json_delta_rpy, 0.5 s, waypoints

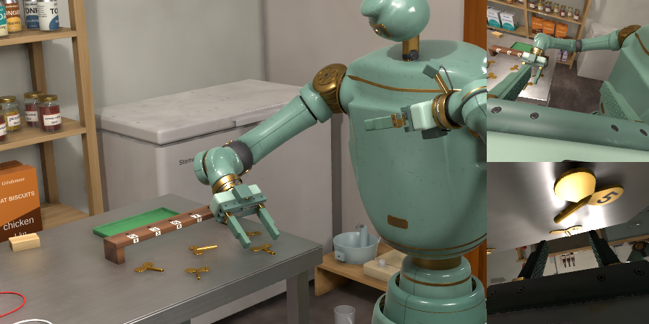R 558 -50 26, 11 81 -57, -99 13 0, 64. L 410 177 284, -1 -97 -25, -100 1 -1, 110. Camera 1624 1138 637, -63 -73 -27, -75 66 -4

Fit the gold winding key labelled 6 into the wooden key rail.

{"right": {"position": {"x": 0.7, "y": 0.6, "z": -9.9}, "rotation": {"roll": 0.0, "pitch": 0.0, "yaw": -0.2}}, "left": {"position": {"x": -0.1, "y": -0.1, "z": 0.0}}}
